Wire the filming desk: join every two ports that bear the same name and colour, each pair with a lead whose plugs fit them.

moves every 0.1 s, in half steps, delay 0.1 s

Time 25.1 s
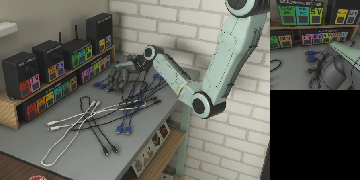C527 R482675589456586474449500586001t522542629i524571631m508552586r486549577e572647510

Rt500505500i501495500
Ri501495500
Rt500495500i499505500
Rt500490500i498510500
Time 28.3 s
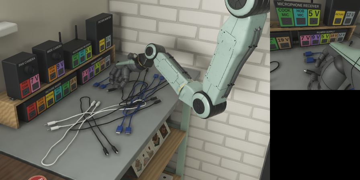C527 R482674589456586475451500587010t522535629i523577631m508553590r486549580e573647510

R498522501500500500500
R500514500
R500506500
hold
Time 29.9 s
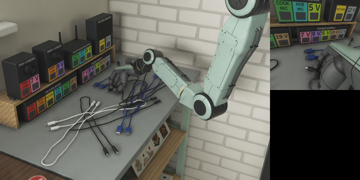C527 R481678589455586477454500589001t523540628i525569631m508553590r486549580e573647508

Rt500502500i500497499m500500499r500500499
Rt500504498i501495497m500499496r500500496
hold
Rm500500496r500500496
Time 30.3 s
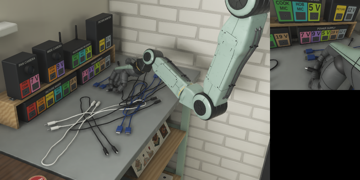C527 R481678589455586477454500589000t523541628i525567630m508552587r486549577e573647508

R500502500i500496498m500500496r500500497
R500496500m500500496r500500497
R500488500m500500496r500501497
R500480500t500503500m500500496r500501497
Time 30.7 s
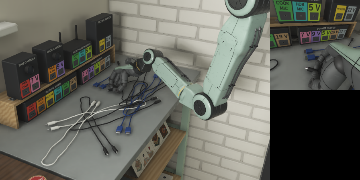C527 R481678589455586477454500589000t523541628i525567630m508552582r486549573e573647508

R500478500t500502500i500498499r500501497
R500486500m500501499r500501499
Rm500501501r500500501
Rm500501502
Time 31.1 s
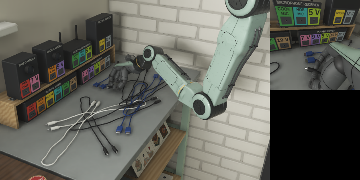C527 R481674589455586477454500589000t522541628i525567630m508553579r486550571e573647509

hold
R499496498t501504499i501496499r500500501
R494480496500506500500t501505498i501495498m500500499r500501499
R489468491501514502500m500500497r500501497
R482470485503526501500t501506498i501495497
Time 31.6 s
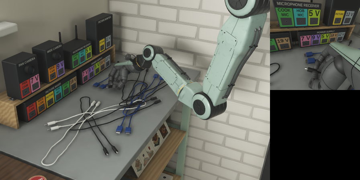C527 R481673589455586478455500589000t522541628i525566631m508553581r486550572e572647508

R475478481504536501500t501507498i501494497m500500497r500501497
R469486477506540500500t501508497i501493496m500501498
R466492475507542502500t501509497i501492496m500501498
R463498477507544502500t501510496i502491495
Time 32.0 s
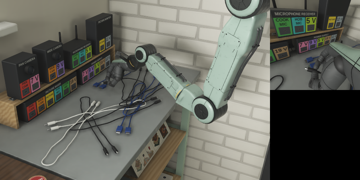C527 R476667585450586492479497598000t522542629i525566631m508553577r486551568e572648503

R463502479506544500500t501511495i502490494r500500499
R460504480506544500500i502489494
R456508481506544500500
R452512482506544498500
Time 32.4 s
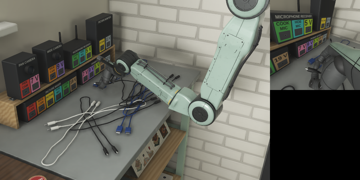C527 R467667581450586513512492599000t522542629i525566631m508554576r486552567e567647501

R449514485506542498500
R449516492504536499500
R453518497504528499500
R461516504502516499500
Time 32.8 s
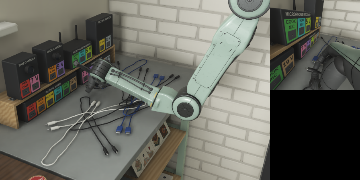C527 R457671579458585531542487590000t522542629i525566631m508554576r486552567e551642502

R471512508
R485506505t502510495i502490494
Rt502509496i502491495
Rt501505497i501494497m500500499
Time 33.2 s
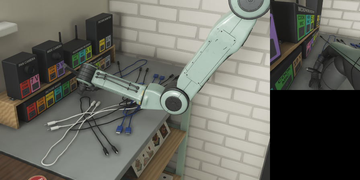C527 R450673580461585535548486587000t522542629i525566631m508554576r486551567e542638504

Rt501505498
R499502503
R489504506501504502500i501495498
R481502506501508504500
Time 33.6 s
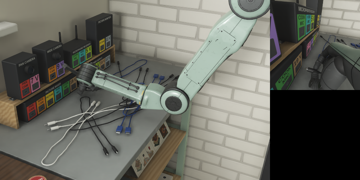C527 R450673580461585535548486587000t522542629i525566631m508554575r486552567e542638504

R479500507501506502500
R484500508
R487500506
R491500505
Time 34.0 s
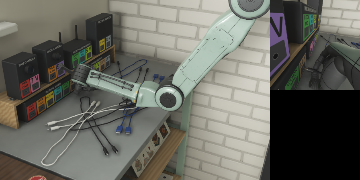C527 R446674582461584537552487585000t522542629i525566631m508554575r486552567e537636505

R495500504
R496500501
R496498501
Rt501506497i501493496m500500501
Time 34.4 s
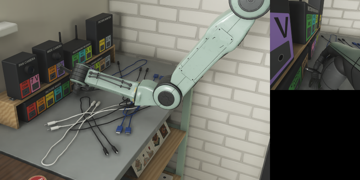C527 R445674583461584537552487585000t522542629i525566631m508554575r486551567e536635506

Rt501507497
Rt502508496i502491495
R498500501t502510495i502490494
R502500499t502511495i502489493
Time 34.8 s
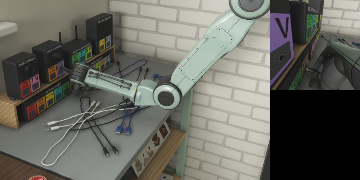C527 R445674583461584537551487585000t522542629i525566631m508554576r486552567e536635506

R506500498
R506502500t502509496i502490494
R505504503t501510495
R499504503t501507497i502492496m500500499
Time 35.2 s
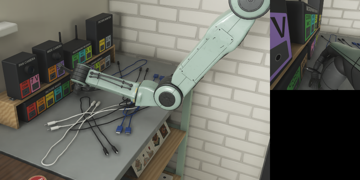C527 R445674583461584537551487585000t522542629i525566631m508554576r486552567e537635506

R494502502t501504498i501495497
R492500503
R492498503t501505498i501494496
Rt501506497i501493496
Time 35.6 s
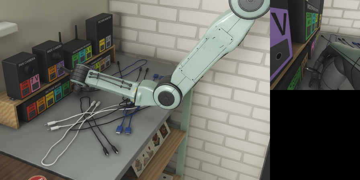C527 R445675583461584537552487585000t522542628i525566631m508554575r486552567e536635506

Rt501508497i501492495m500500501
Rt502509496i502491494
Rt502510496i502490494
R498498501t502511495i502489493
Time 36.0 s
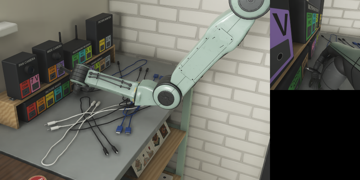C527 R445675583461584537552487585000t522542628i525566631m508554576r486552567e536635506

R502498499
R504498499
R505498496t501509496i502490494
R503496495t501505498i502493496m500500499
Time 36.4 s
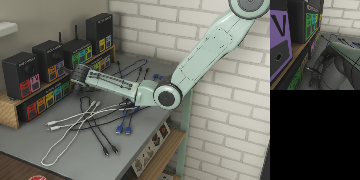C527 R445674583461584537551487585000t522542628i525566631m508554576r486552567e536635506

R499496498t501504499i501494497
R496500501
R494500502
R494500502
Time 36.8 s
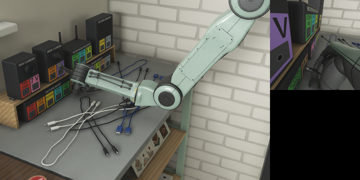C527 R445674583461584537551487585000t522542629i525566631m508554575r486552567e536635506

hold
hold
R499496503t501507497i502493495m500500501
R497494503t501508497i502492495
